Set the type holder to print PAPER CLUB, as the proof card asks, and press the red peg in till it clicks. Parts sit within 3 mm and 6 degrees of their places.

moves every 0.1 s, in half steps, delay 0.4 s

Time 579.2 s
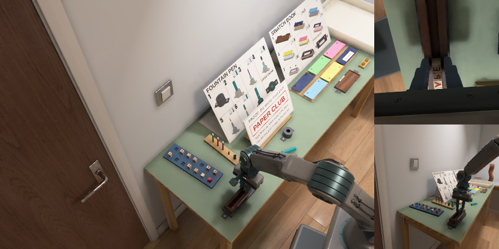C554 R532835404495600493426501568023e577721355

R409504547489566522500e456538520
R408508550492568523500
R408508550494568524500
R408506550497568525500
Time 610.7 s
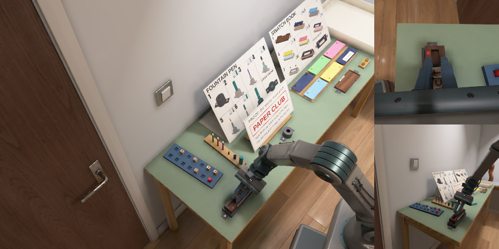C554 R520831391444572458428483567013e581719369

R498506505487500484500
R498506505487500484500
R497504503488500487500
R500504504
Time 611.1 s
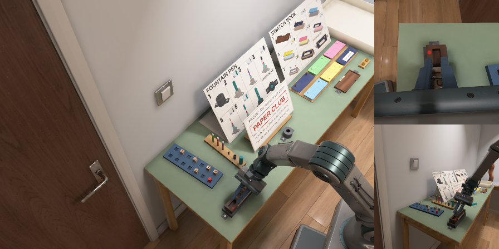C554 R520832391446572456427487567013e580720370

R502506506
R504508505
R501506502
hold
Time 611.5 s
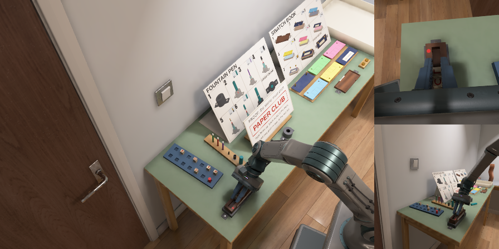C554 R520833392454573450427500568013e577723371

R500502500
hold
hold
R500502500500500500510
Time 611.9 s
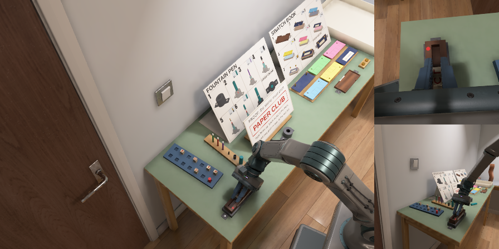C554 R520834392454573450427500568013e576724372

hold
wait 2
R500494500
R500478500
R494464507e513488488
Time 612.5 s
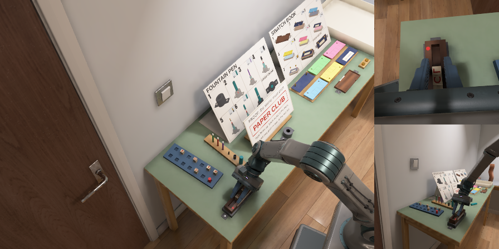C554 R520834392454573450427500568023e576724373

R474462526498498501500
R449474546498496501500
R433492563498494501500
R426504568498494501500
R422510570497494503500
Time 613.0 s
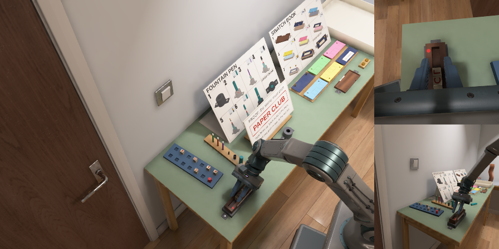C554 R520831393453573450427500568023e577722371

R423510572497496503500e454572551
R426510573497496503500e456578552
R425510571497496503500
R426512568497496503500
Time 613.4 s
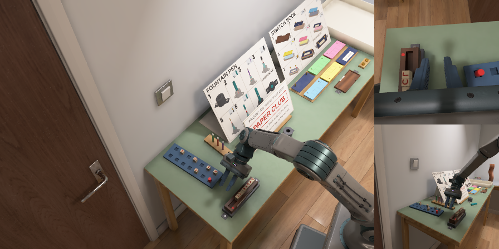C554 R508828404455572447424501565023e571730377

R434510561499496503500
R449506546499496503500
R464504529
R483502516
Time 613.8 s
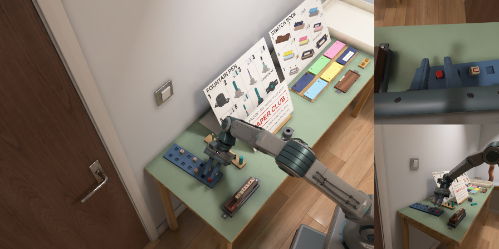C554 R493830419456570444422501562023e562745388

hold
hold
hold
R492520490501500502500
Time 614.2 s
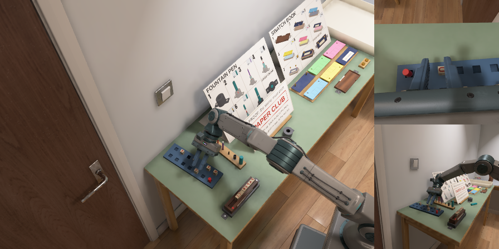C554 R482831429458569441420501560023e559760399

R487540484
R490548485499500503500
R496538495
R500522500
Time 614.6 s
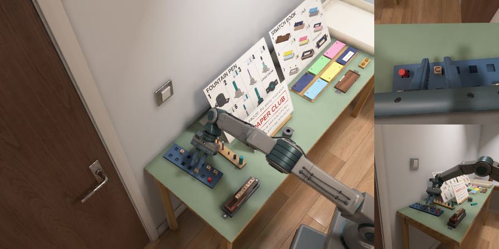C554 R481831429457569442420501560023e559761399

R500512500
hold
hold
R500500500500500500477
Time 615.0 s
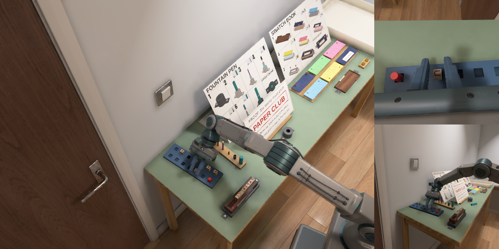C554 R479839427456568441420500560023e557764399

R500500500
hold
hold
hold
